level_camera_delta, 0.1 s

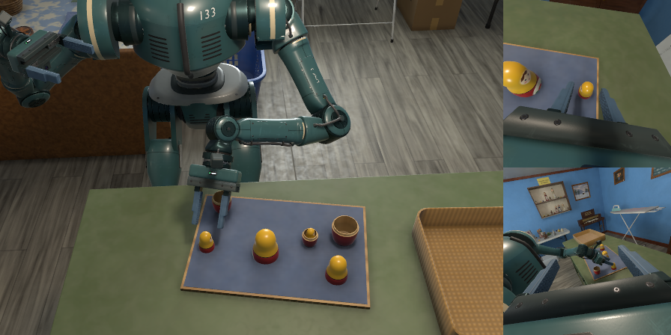R -401 563 932, 93 7 -37, -37 2 -93, 110. L -117 846 720, -16 68 -72, -97 0 22, 48. Base. Camera 1703, -2 69 73, 100 2 0

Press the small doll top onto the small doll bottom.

R500500500 L498500500501501500500 B500500500
